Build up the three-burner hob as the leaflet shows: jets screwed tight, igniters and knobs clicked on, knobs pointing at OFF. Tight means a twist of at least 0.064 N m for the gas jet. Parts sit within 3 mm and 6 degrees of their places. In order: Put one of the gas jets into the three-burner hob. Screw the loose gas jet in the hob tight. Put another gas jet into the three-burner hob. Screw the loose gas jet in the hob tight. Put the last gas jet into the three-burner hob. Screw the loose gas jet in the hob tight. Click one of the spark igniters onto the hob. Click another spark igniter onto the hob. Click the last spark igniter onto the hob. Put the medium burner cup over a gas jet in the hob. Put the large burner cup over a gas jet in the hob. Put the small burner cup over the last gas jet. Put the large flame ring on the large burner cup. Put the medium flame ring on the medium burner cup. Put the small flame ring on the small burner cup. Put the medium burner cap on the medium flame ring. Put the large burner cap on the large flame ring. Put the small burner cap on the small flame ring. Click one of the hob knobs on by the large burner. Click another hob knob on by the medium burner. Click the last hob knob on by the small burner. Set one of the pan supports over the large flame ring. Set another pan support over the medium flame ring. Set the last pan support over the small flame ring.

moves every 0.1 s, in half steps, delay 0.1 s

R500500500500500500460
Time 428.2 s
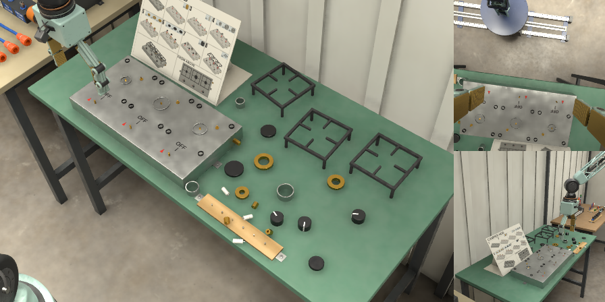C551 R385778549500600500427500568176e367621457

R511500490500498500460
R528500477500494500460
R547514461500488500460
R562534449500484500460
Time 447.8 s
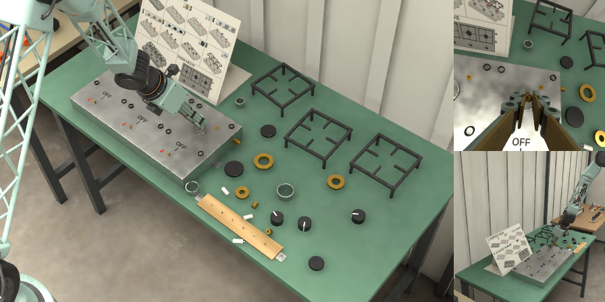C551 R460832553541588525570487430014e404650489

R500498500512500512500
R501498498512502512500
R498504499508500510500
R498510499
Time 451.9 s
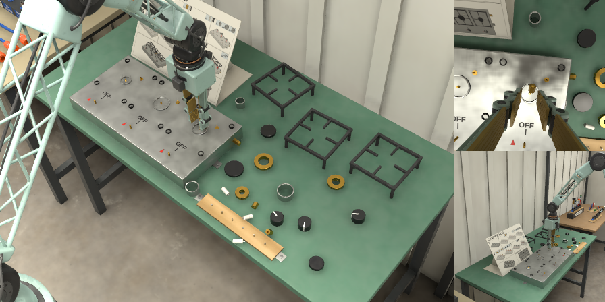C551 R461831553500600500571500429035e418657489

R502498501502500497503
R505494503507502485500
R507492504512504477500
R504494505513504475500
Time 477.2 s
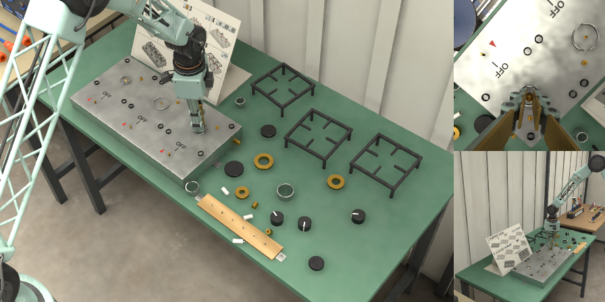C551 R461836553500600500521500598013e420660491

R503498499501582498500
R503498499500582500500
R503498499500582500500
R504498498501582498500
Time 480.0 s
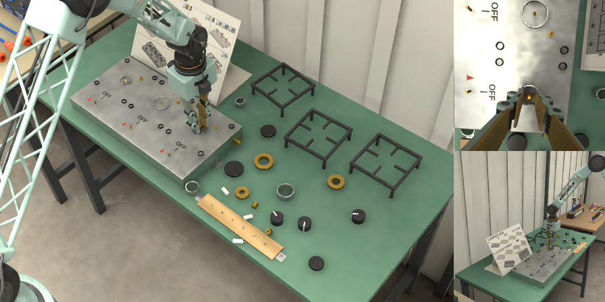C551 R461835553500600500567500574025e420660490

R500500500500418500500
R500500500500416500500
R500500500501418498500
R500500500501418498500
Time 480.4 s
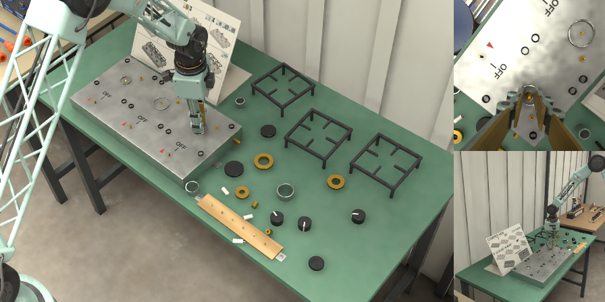C551 R461835553500600500511500599025e420660490

R500500500498418499500
R500500500498418499500
R500500500500418500500
R500500500500418500500
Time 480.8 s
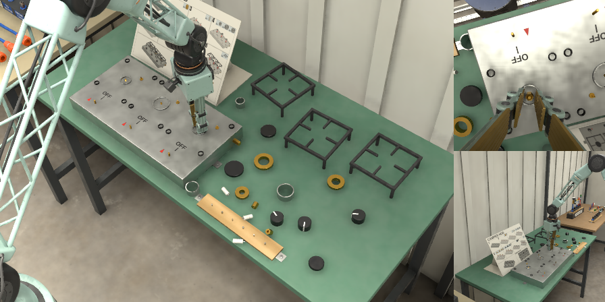C551 R461835553500600500451500587025e420660490

R500500500500418500500
R500500500500418500500
R501500498500418500500
R500502500500418500500
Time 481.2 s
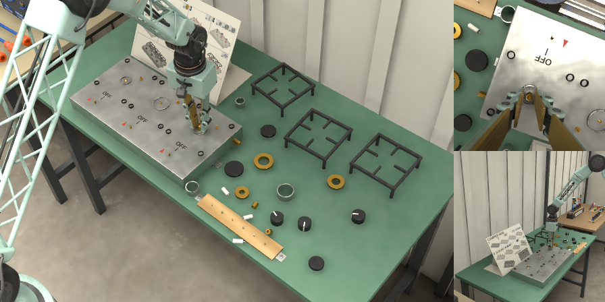C551 R461835553500600500410500543025e420660490

R500500500500416500500
R500498500498418499500
R500500500498418499500
R499500502500418500500
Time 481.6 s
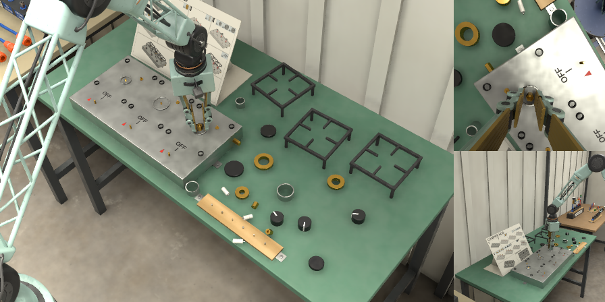C551 R461835553500600500402500482025e420660490

R500500500500418500500
R500500500500418500500
R500500500500416500500
R500500500500418500500
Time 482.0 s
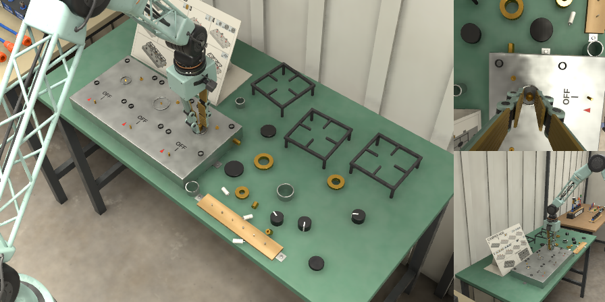C551 R461835553500600500431500428025e420660491

R500500500500418500500
R500500500500418500500
R500500500500418500500
R500500500500426500500
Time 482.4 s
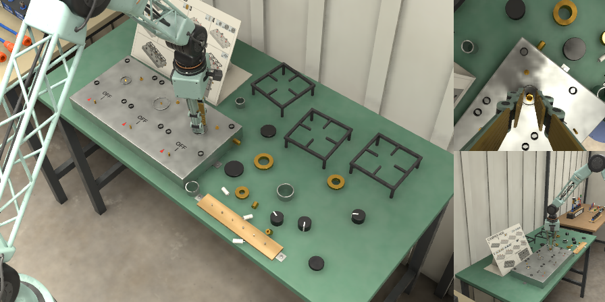C551 R461835553500600500486500401025e420660491

R500500500500454500500
hold
hold
R500500500500502500475
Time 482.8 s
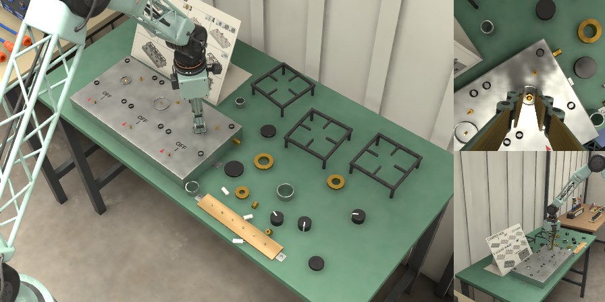C551 R461835553500600500514500401025e420660491

hold
hold
hold
hold
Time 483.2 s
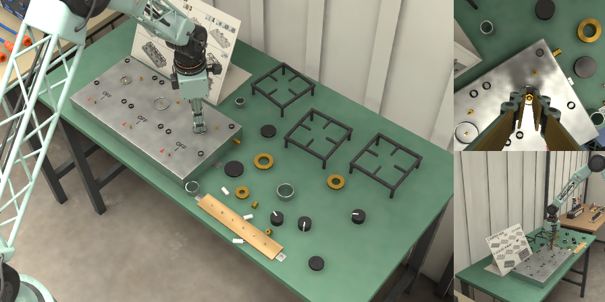C551 R461835553500600500514500401014e420660491

hold
R500500500500508500500
R500500500500538500500
R500500500500568500500
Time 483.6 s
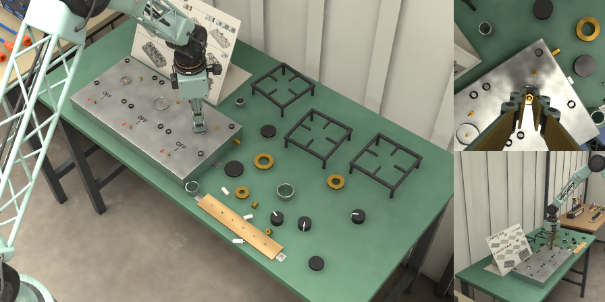C551 R461835553500600500508500400013e420660491

R500500500500580500500
R500500500500582500500
R500500500500582500500
R500500500500582500500
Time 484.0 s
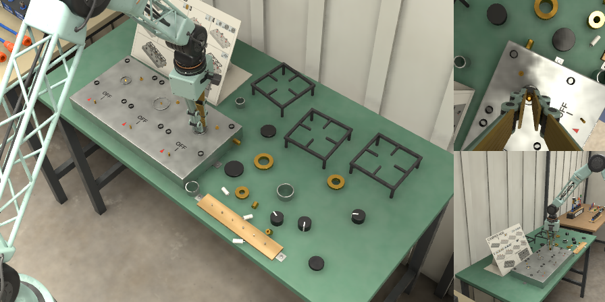C551 R461835553500600500450500413013e420660491

R500500500500582500500
R500500500500582500500
R502500501500582500500
R502500501500584500500
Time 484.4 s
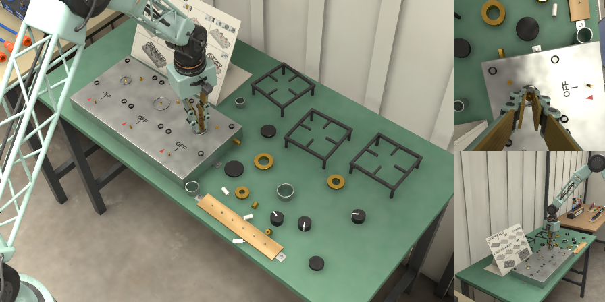C551 R461835553500600500409500458013e420660491

R502500501501584498500
R502500501501582498500
R502500501500582500500
R502500501502582501500
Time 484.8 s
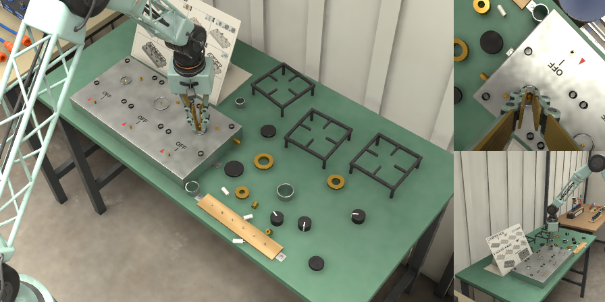C551 R461835553500600500402500519013e420660491

R502500501501582498500
R502500501500582500500
R502500501500582500500
R502500501503584499500
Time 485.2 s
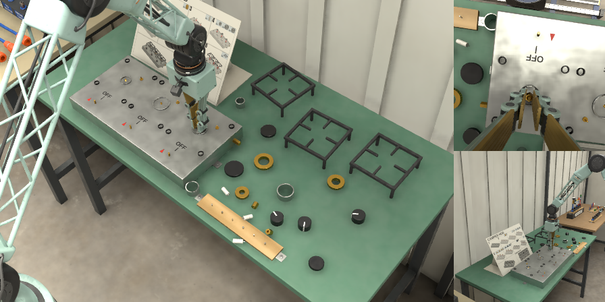C551 R461835553500600500432500573013e420660491

R502500501501584498500
R504500500500582500500
R504500500500582500500
R503500499503582499500
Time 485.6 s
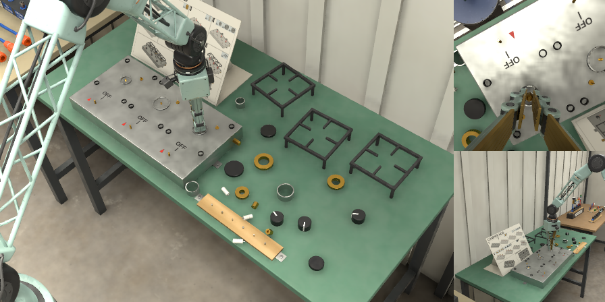C551 R461835553500600500487500599013e420660491

R503500499500582500500
R503500499500582500500
R503500499500582500500
R503500499501582498500
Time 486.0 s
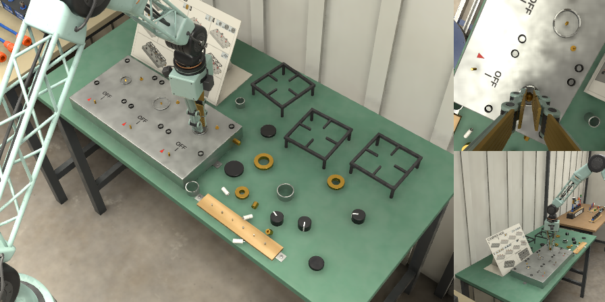C551 R461835553500600500547500588013e420660491

R503500499500584500500
R503500499501584498500
R503500499500582500500
R503500499500582500500
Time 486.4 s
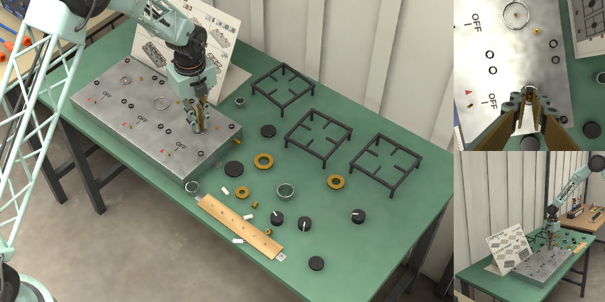C551 R461835553500600500590500543013e420660491

R503500499501582498500
R501500498500582500500
R501500498500582500500
R501500498500564500500
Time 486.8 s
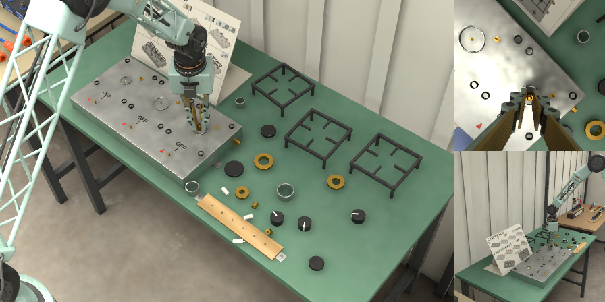C551 R461835553500600500599500483013e420660491

R501500498498530499500
R501500498500508500500
hold
hold
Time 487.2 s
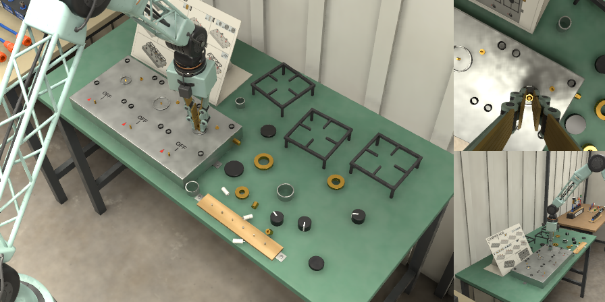C551 R461836553500600500592500462013e420660490

R501500498500498500512
hold
hold
hold
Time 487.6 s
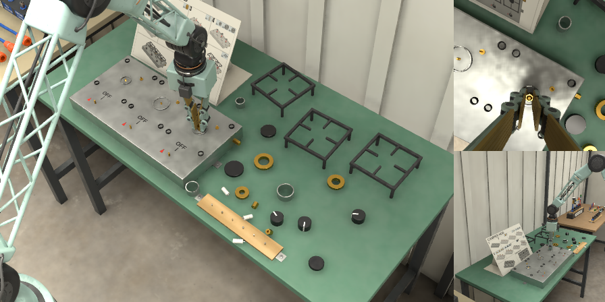C551 R461835553500600500592500462017e420660490

hold
hold
R500498500500482500500
R500500500500450500500
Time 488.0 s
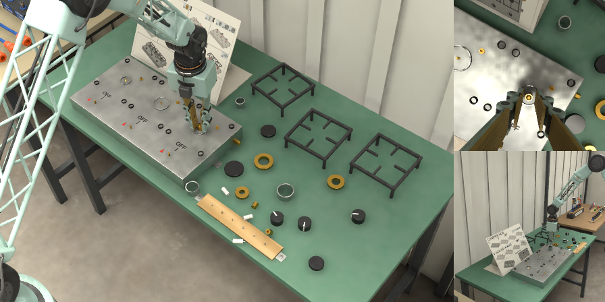C551 R461835553500600500593500464025e420660490

R500500500500426500500
R500500500500418500500
R500500500500418500500
R500500500500418500500
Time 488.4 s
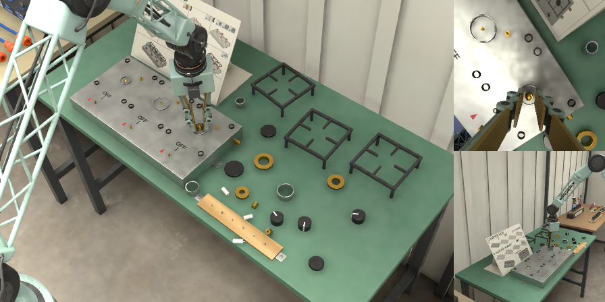C551 R461835553500600500599500517025e420660490

R500500500500418500500
R500500500500420500500
R500500500500420500500
R500500500498418499500
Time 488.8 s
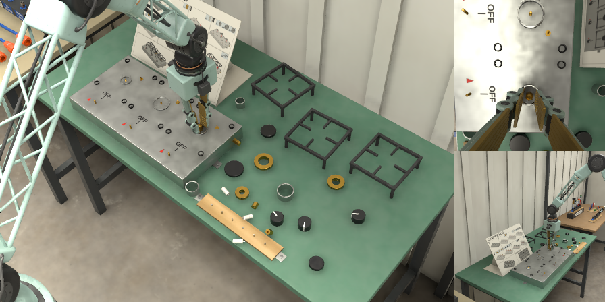C551 R461835553500600500571500570025e420660490

R500500500501418498500
R500500500500420500500
R500500500500420500500
R499500502500420500500
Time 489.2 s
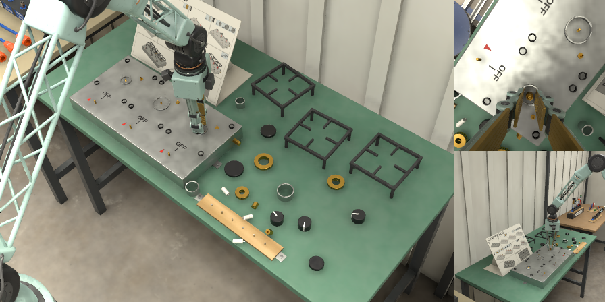C551 R461835553500600500517500598025e420660490

R500500500500418500500
R501500498500418500500
R500500500500418500500
R500500500500420500500
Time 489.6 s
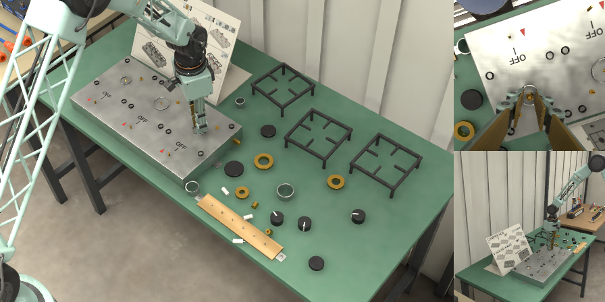C551 R461835553500600500457500590025e420660490

R500500500500420500500
R500500500500420500500
R500500500501418498500
R500500500499418497500
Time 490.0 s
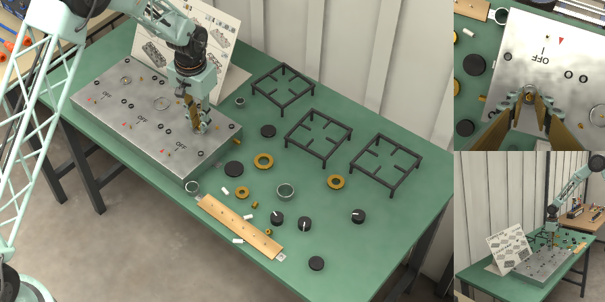C551 R461835553500600500413500550025e420660490

R500500500498420499500
R502500501500420500500
R500500500500418500500
R498500499500418500500
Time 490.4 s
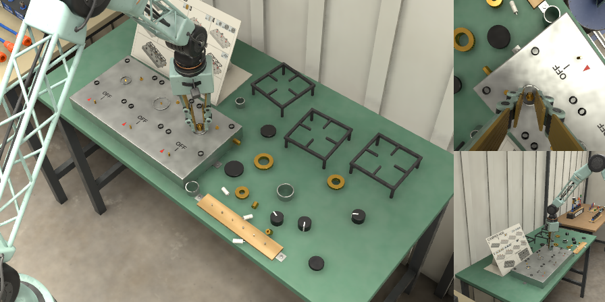C551 R461835553500600500400500491025e420660490

R500500500500418500500
R503500499500430500500
R500500500500460500500
hold
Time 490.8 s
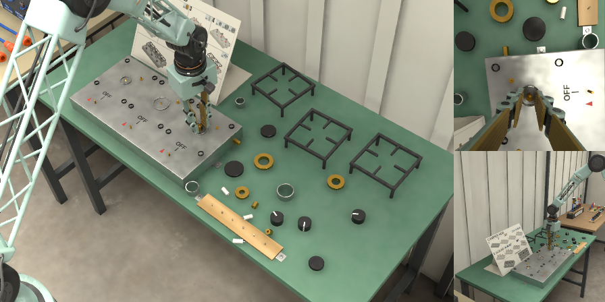C551 R461835553500600500420500440025e420660490

hold
R500500500500500500475
hold
hold
hold
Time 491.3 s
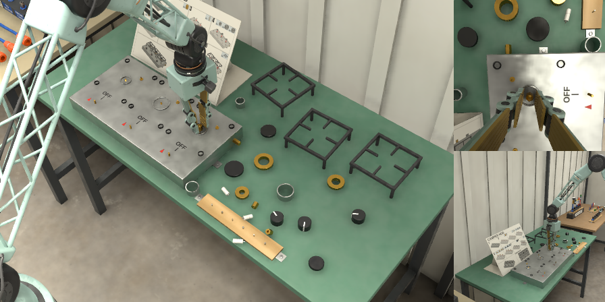C551 R461835553500600500421500438024e420660490

hold
hold
R502500501500512500500
R502500501500542500500
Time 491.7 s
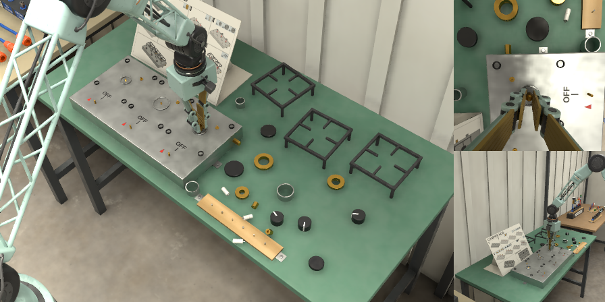C551 R461836553500600500421500438013e420660490

R502500501500570500500
R502500501500582500500
R502498501500584500500
R502498501500584500500
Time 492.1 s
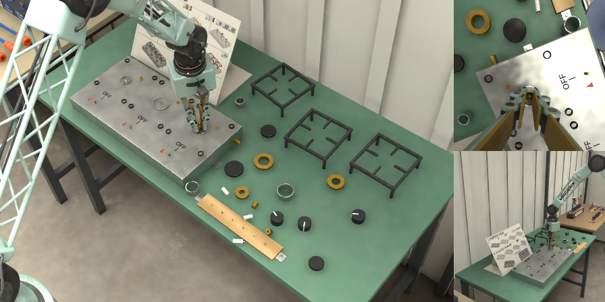C551 R461836553500600500403500478013e420660491

R502498501500586500500
R502498501500586500500
R502498501500584500500
R502498501500584500500
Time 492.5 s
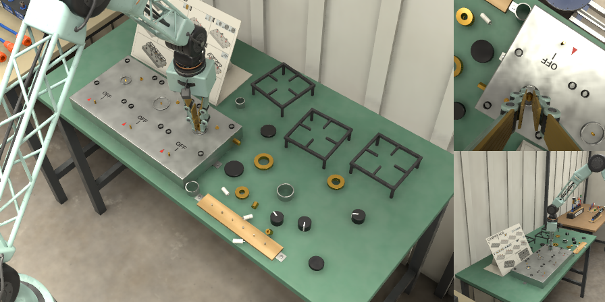C551 R461836553500600500408500540013e420660491

R502498501500584500500
R502498501500584500500
R503498499502584501500
R503498499500584500500
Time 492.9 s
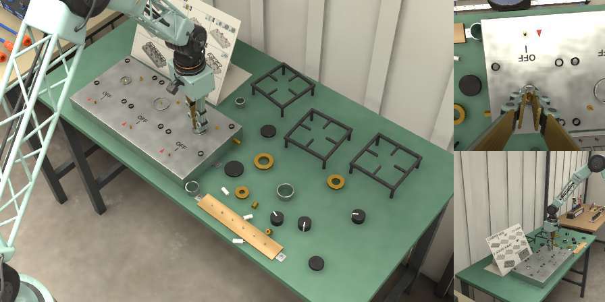C551 R461836553500600500448500586013e420660491

R503498499500584500500
R503498499500586500500
R503498499501586498500
R503498499500584500500
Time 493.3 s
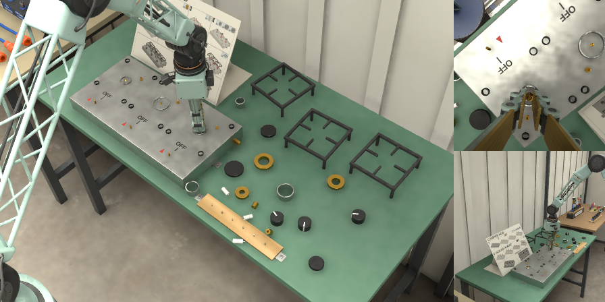C551 R461836553500600500509500600013e420660491

R503498499500582500500
R503498499500584500500
R503498499499584497500
R503498499501584498500
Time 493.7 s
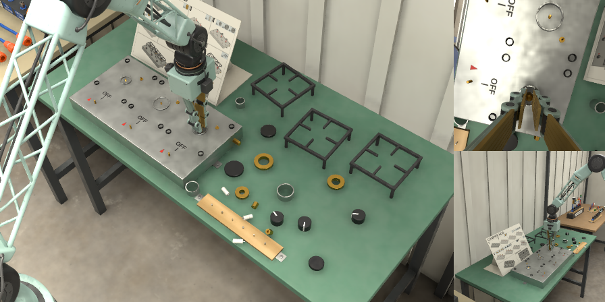C551 R461836553500600500566500575013e420660491

R503498499502574501500
R503498499500546500500
hold
hold
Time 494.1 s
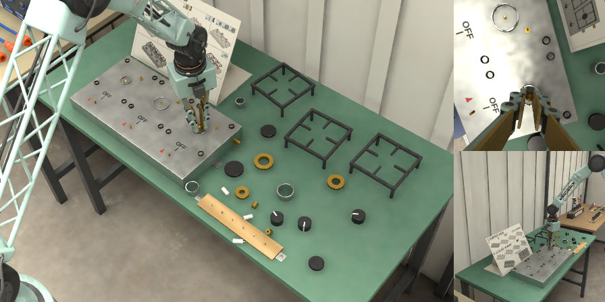C551 R461835553500600500593500537014e420660490

R502500501501504498513
hold
hold
R502500501500502500500
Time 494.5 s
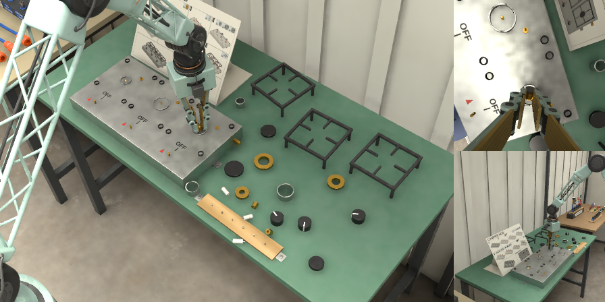C551 R461835553500600500594500535014e420660491

hold
hold
hold
R501482498
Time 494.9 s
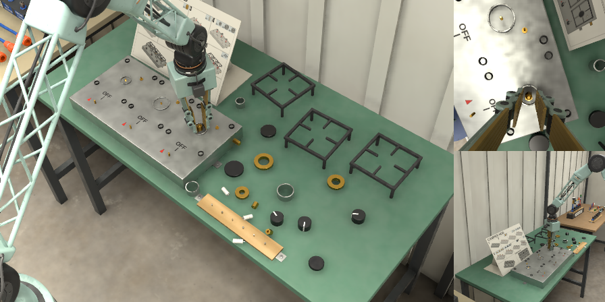C551 R461835553500600500594500535028e420660491

R503456495500500500510
R516456470500508500500
R534478441499520502500
R545504419496528502500
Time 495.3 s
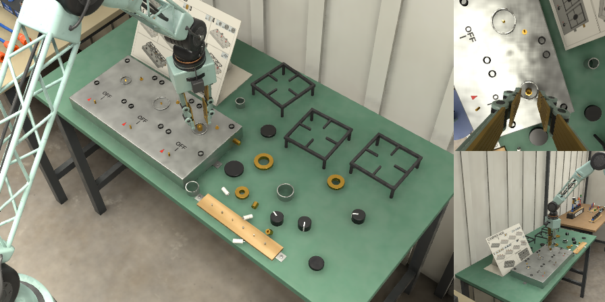C551 R462829551501600500595499533038e419655486

R549516413496532502500
R549520413496532502500
R550522411495532501500
R548520414493530500500
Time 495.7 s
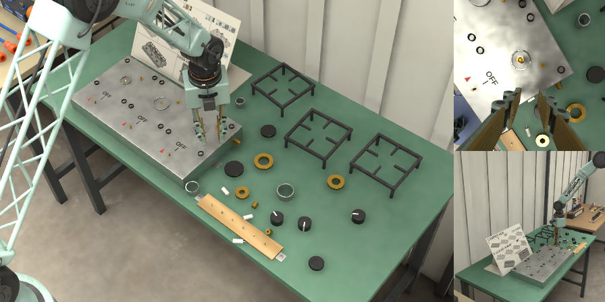C551 R473831533499600499599502511038e427654478

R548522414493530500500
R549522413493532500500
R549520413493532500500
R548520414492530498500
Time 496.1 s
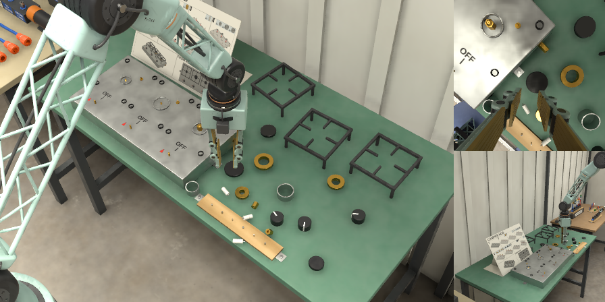C551 R483836514496600496599503487038e437655470

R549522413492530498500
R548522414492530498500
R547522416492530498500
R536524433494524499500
